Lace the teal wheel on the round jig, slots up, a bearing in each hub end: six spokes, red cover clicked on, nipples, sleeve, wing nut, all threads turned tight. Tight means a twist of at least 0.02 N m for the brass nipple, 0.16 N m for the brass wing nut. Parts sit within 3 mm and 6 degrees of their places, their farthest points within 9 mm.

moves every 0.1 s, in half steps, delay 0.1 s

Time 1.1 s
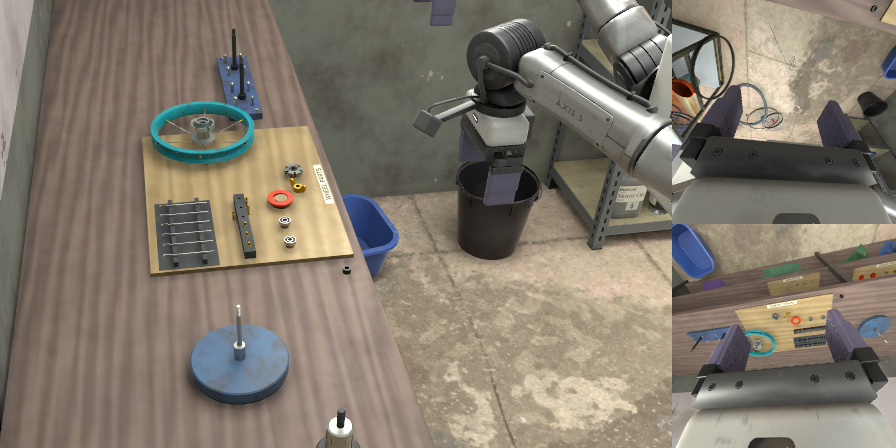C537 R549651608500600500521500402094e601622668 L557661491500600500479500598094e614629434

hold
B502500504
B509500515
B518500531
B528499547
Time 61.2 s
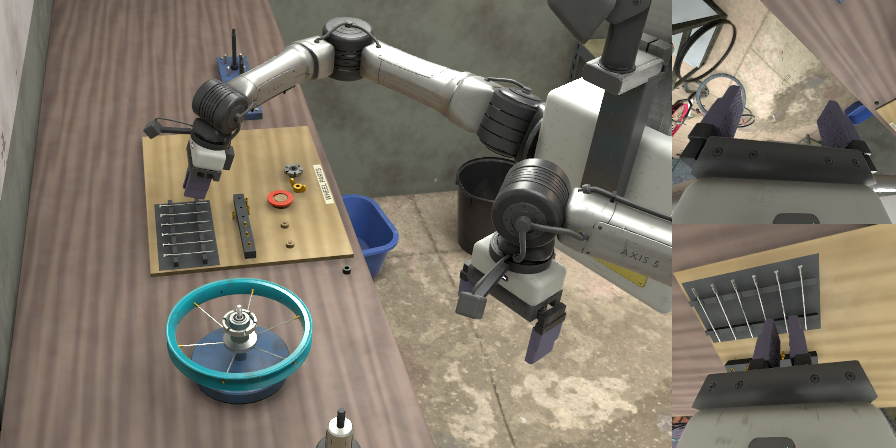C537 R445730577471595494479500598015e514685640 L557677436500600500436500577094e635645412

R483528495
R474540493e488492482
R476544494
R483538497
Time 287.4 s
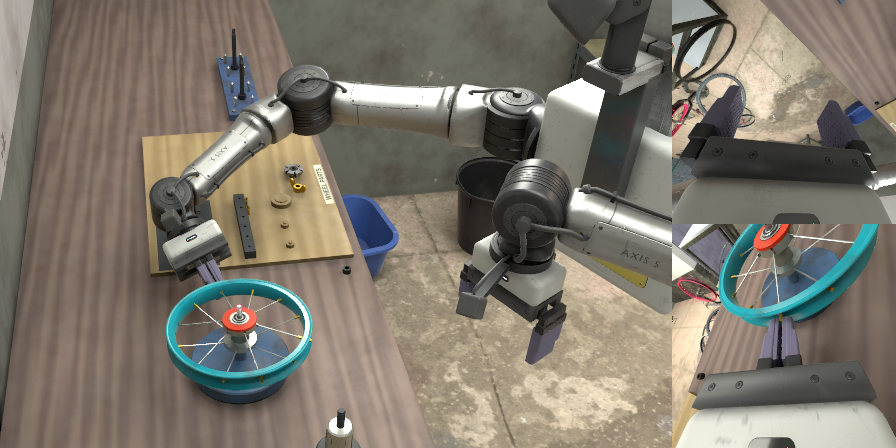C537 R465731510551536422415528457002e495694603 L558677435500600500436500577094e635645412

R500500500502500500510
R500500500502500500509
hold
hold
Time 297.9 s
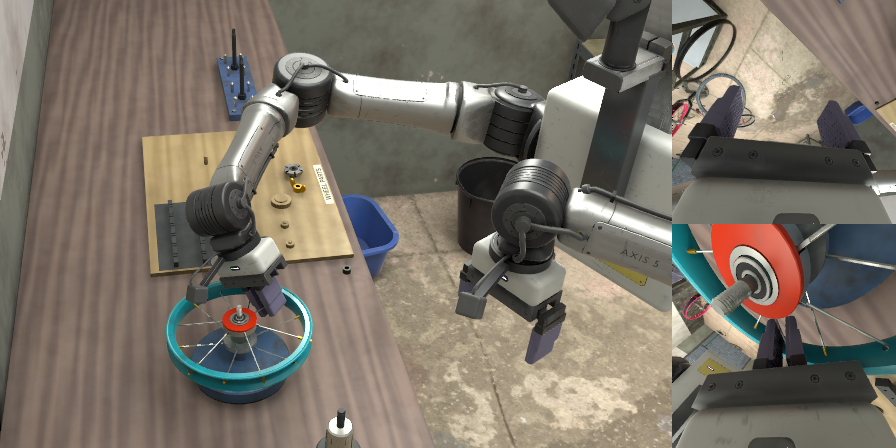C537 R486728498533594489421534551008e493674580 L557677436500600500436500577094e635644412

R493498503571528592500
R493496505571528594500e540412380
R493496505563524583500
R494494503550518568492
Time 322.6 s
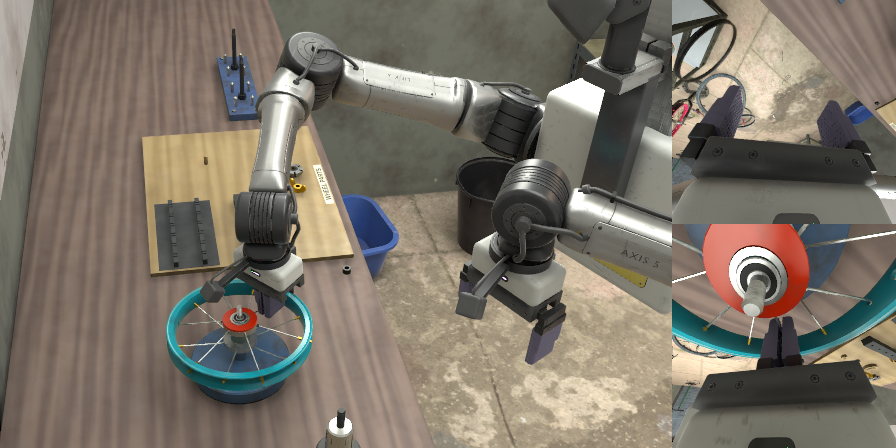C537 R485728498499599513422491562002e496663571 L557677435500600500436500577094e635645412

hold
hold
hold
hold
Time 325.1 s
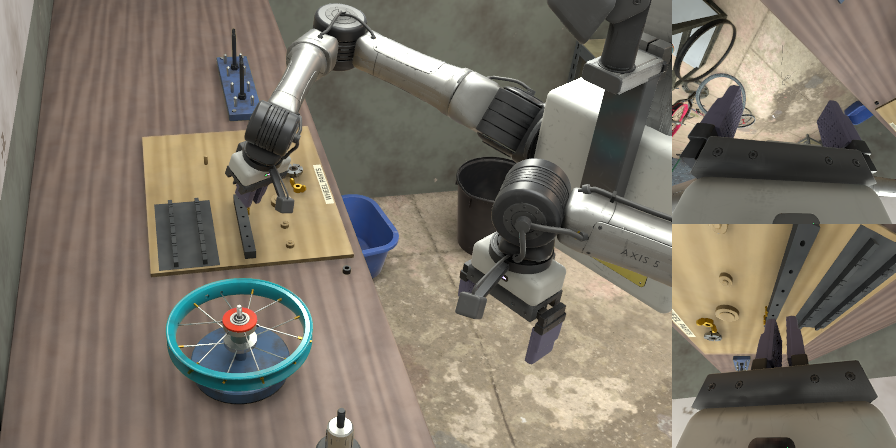C537 R469725572471593524431497428010e514681640 L557677436500600500436500577094e635645412

R484512574507462505500
R488508553507472503500
R491506538505480503500
R494502522502488502500
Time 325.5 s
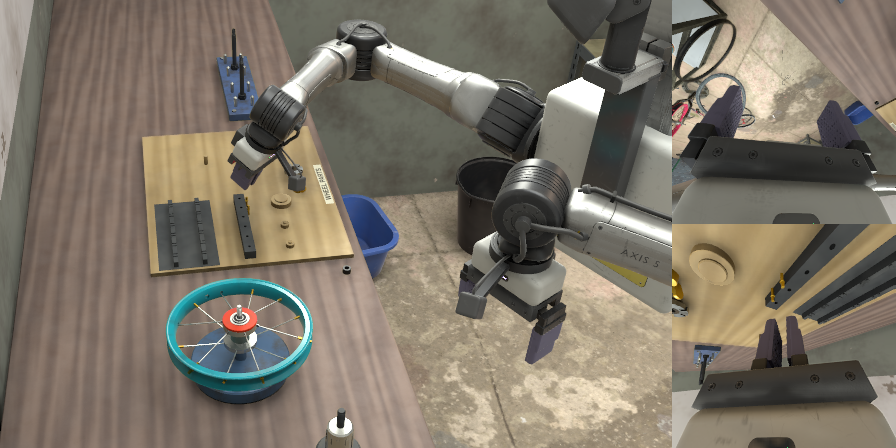C537 R466727586463591520451499413010e523691649 L558677436500600500436500577094e635645412

R496502511
R498500502500498500500
hold
hold
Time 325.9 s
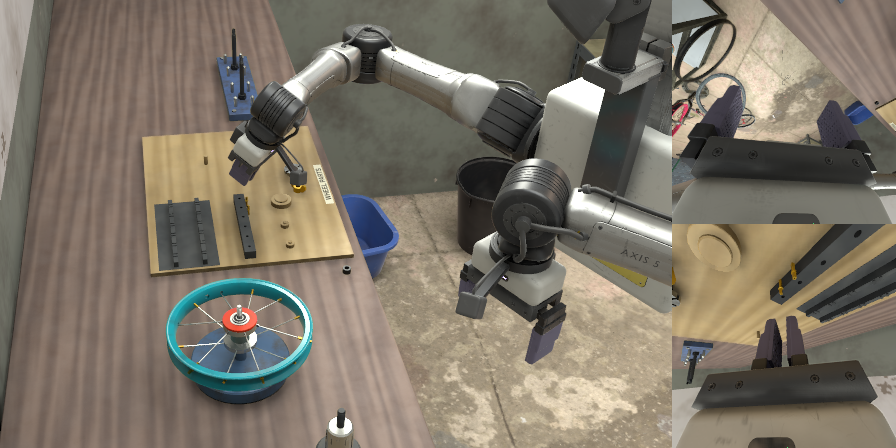C537 R466728588461590519455499411010e524692651 L557677436500600500436500577094e635645412

hold
hold
R500504500503500504500
R498510498505500507500
R498522498509500517500
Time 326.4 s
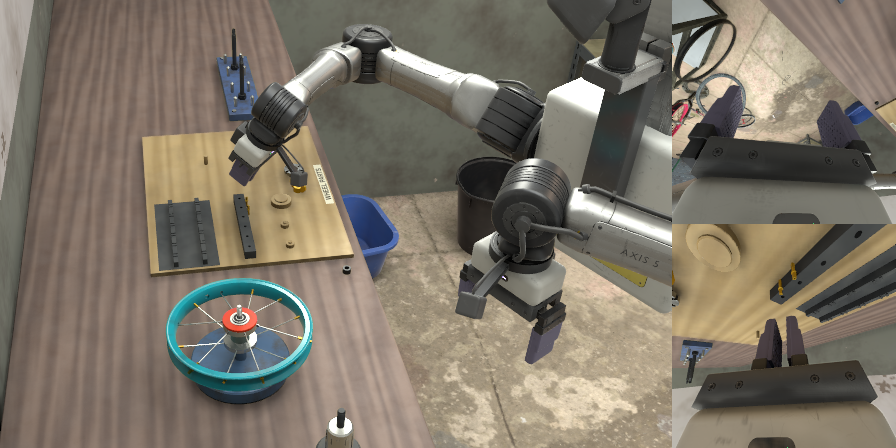C537 R465729588458588521455500411010e524692650 L557677436500600500436500577094e635645412

R497530496512500522500
R500534498510500518500
R500530498506500511500
R498520500503500506500
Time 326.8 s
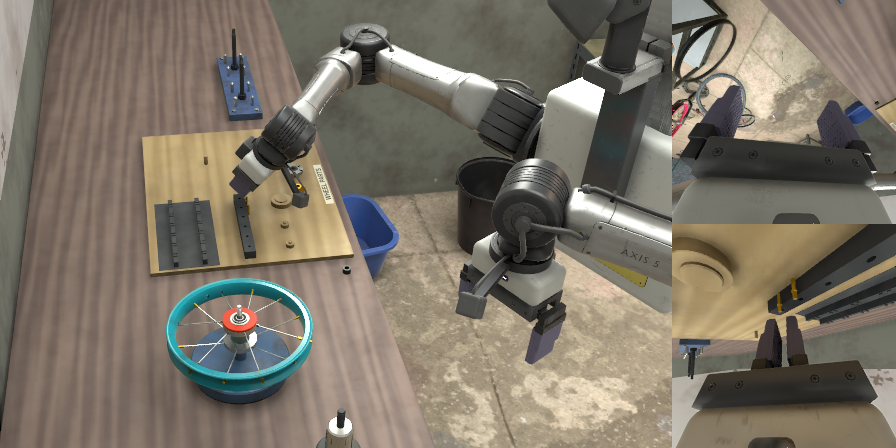C537 R465735588449582526455500411010e523692650 L558677436500600500436500577094e635645412

R498510500
R500504500
hold
R500500500500500500490
hold
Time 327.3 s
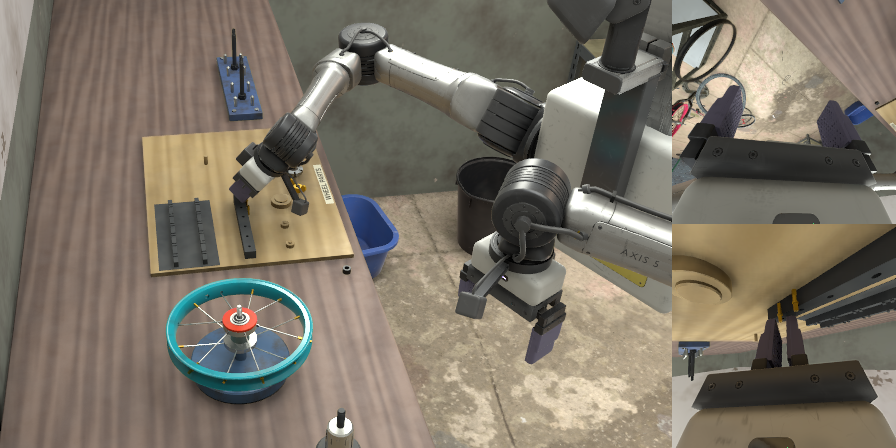C537 R465736588448581527455501411010e523692650 L557677436500600500436500577094e635645412

hold
hold
hold
hold
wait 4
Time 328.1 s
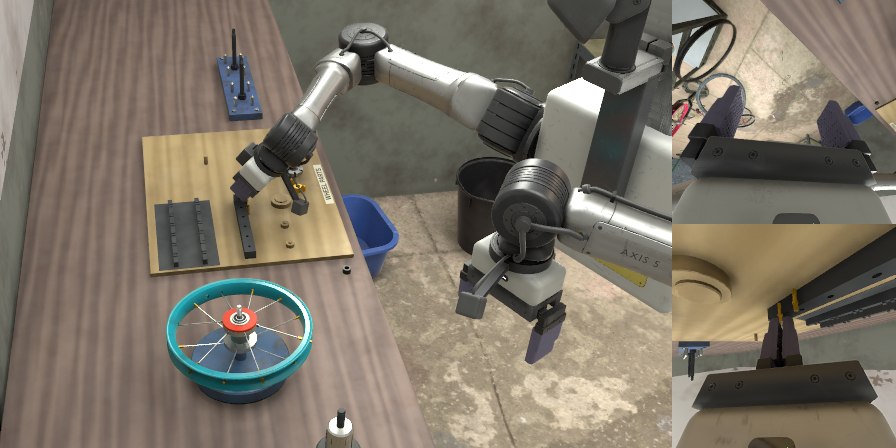C537 R465736588448581527455501411002e523692650 L557677436500600500436500577094e635645412

R500494500
R502486500
R501468496497502496500
R500454488494506489500
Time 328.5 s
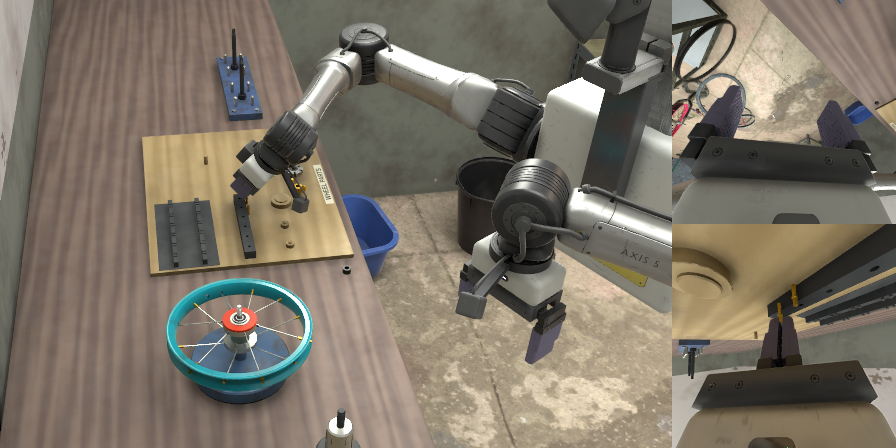C537 R465733588449582527454500411002e523691650 L558677436500600500436500577094e635645412

R499446465482514469500
R501444441470522451500
R501456420460528441500
R500476408456528439500
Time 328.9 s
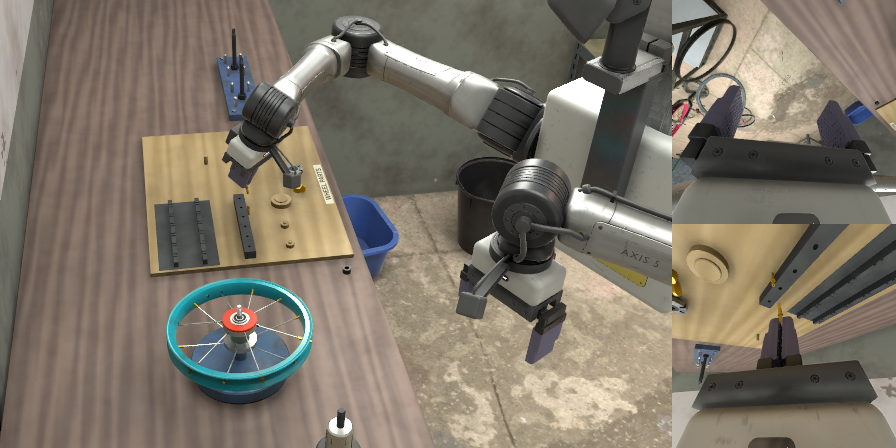C537 R465722575485598511440500420002e515683641 L557677436500600500436500577094e635645412

R499502398452528440500
R497518393449528445500
R496526387447530447500
R494528385443530450500
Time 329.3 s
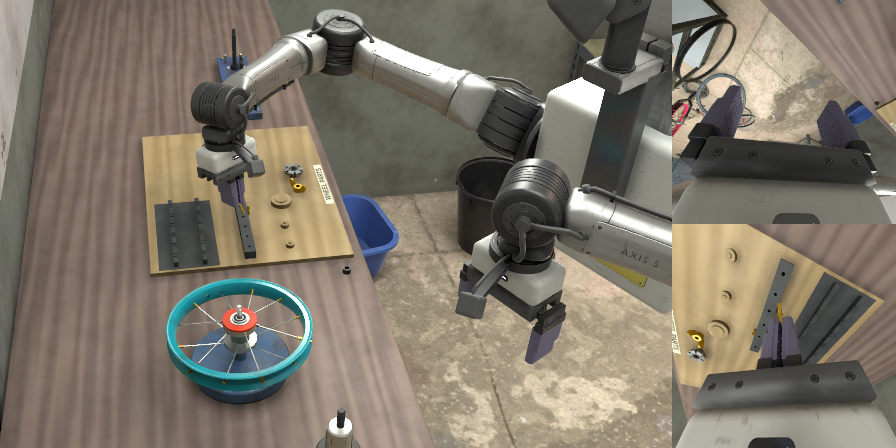C537 R465725555519596480427500432002e506678629 L557677436500600500436500577094e635645412

R492530385440530453500
R490528388439530457500
R490526388435530460500
R489524392436528466500
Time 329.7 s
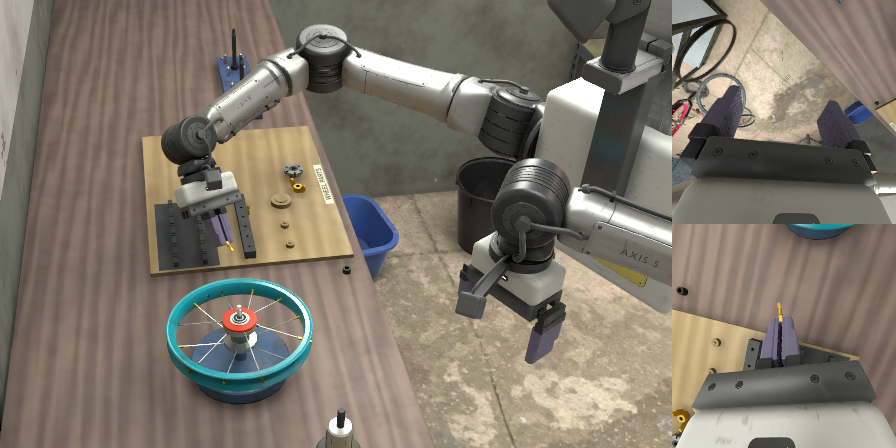C537 R462730529538563433413500451002e501684619 L557677436500600500436500577094e635645412

R489520411446524474500
R493516430460518481500e491536473
R499510455475512488500e492518479
R503506475e496508489
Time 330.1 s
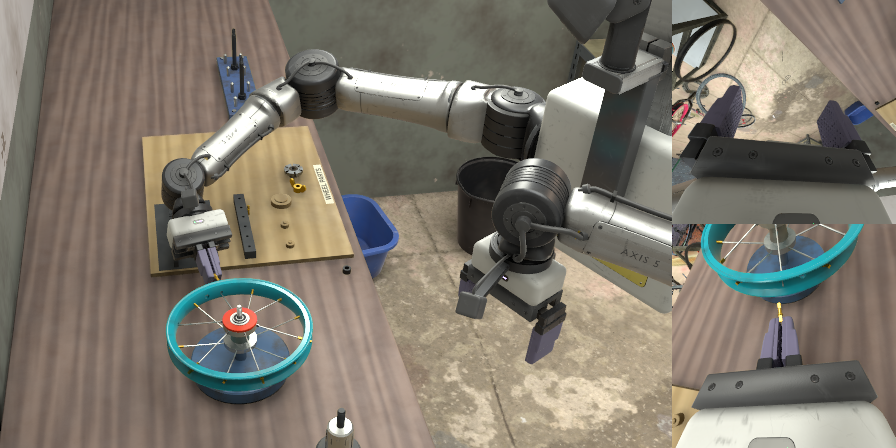C537 R461733515535540415408500462002e498691613 L557677436500600500436500577094e635644412

R504504487
R505504493498500500500
hold
hold
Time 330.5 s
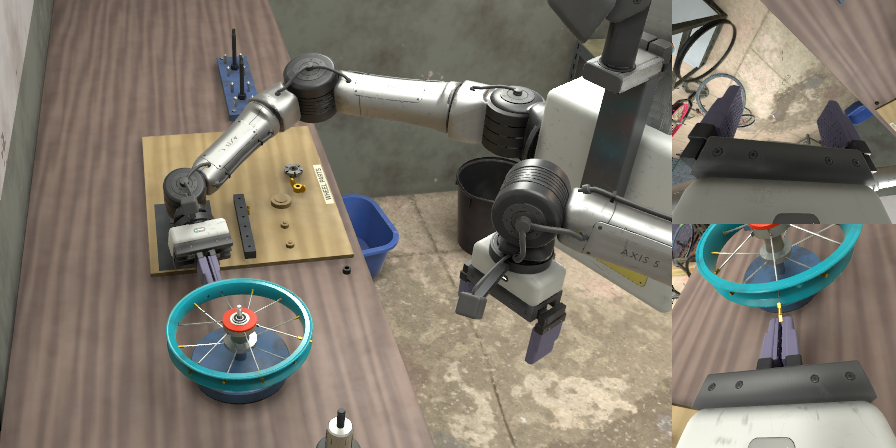C537 R462733514535539415408500462002e498692612 L557677436500600500436500577094e635644412

hold
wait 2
R500498498
R499496494502502500500
R500498492
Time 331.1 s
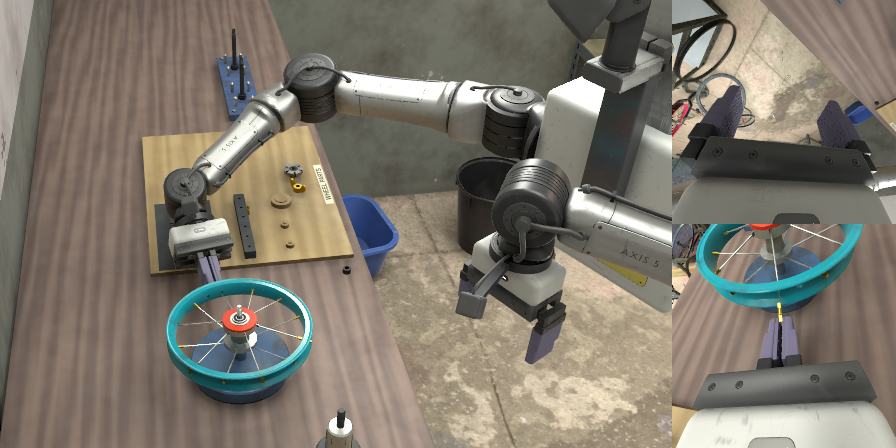C537 R462733514535539415407500462002e498692612 L557677436500600500436500577094e635644412

R502500491
hold
R501500496
R501500496
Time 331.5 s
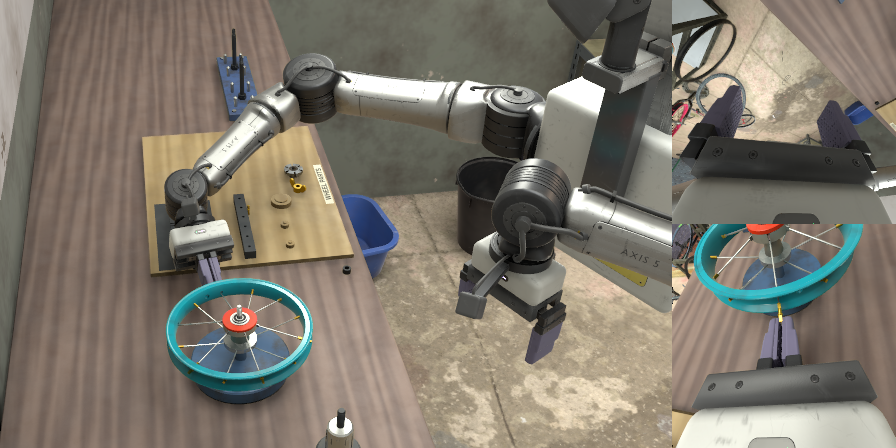C537 R462733512534540415407500463002e498692611 L557677436500600500436500577094e635644412

R501500496
R504498497
R504496499
hold
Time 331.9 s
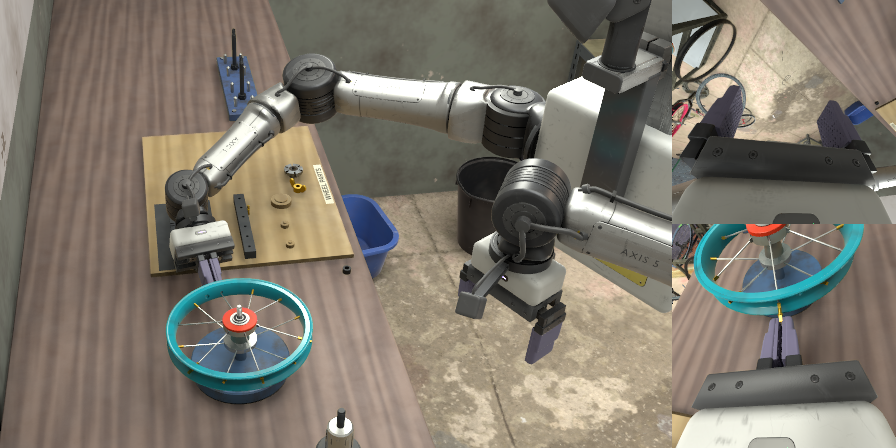C537 R463732512534540415407500463002e498692611 L557677436500600500436500577094e635644412

R502496500
hold
hold
hold
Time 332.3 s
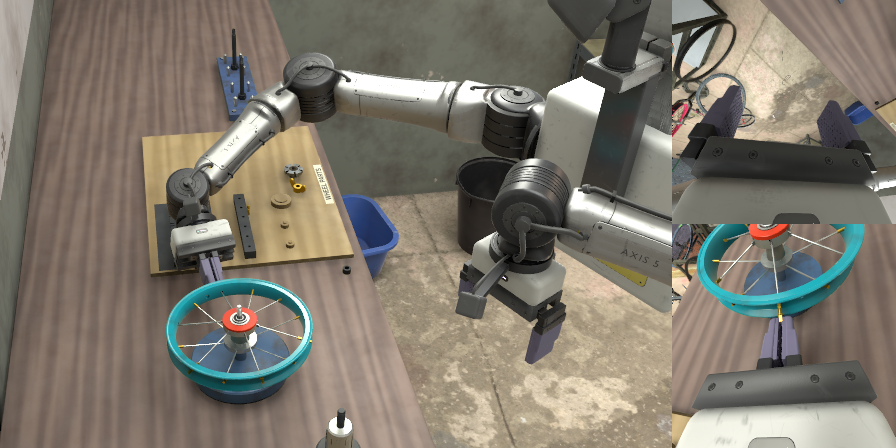C537 R463732512534540415407500463002e498692611 L557677436500600500436500577094e635644412

R502502498
R501502496
R503500493
R503498493
hold
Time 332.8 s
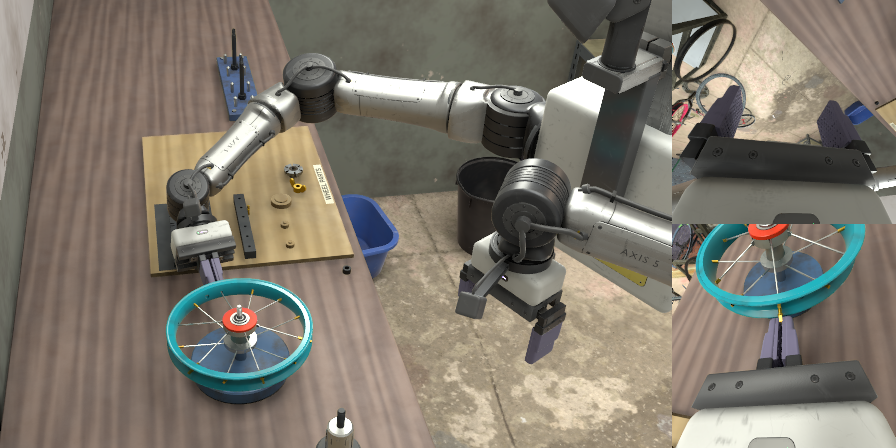C537 R463732511534540415407500463002e497692611 L557677436500600500436500577094e635644412

hold
hold
hold
R501498496
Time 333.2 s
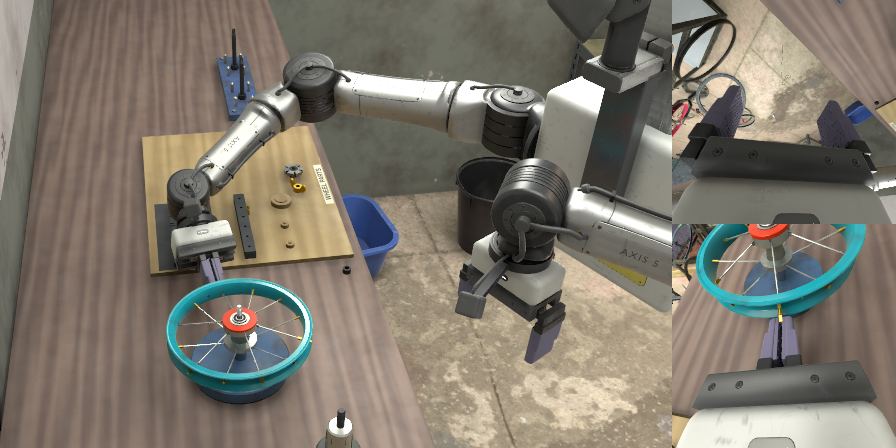C537 R463732511534540415407500463002e497692611 L557677436500600500436500577094e635644412

R502498498
R500498498
hold
R500500498
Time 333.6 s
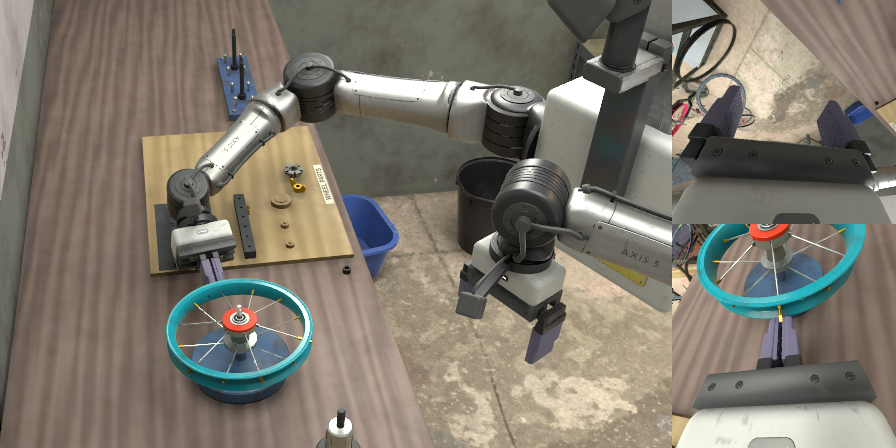C537 R463732511535540415407500462002e497692611 L558677436500600500436500577094e635644412

R500504500
hold
R500500498
R498496498
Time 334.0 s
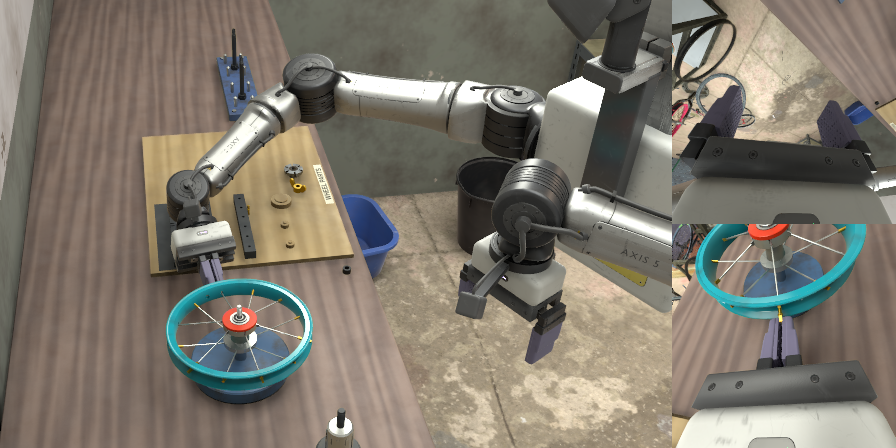C537 R463732511534540415407500463002e497692611 L557677436500600500436500577094e635644412

R500494500
R502498502
R502502502
R502506502
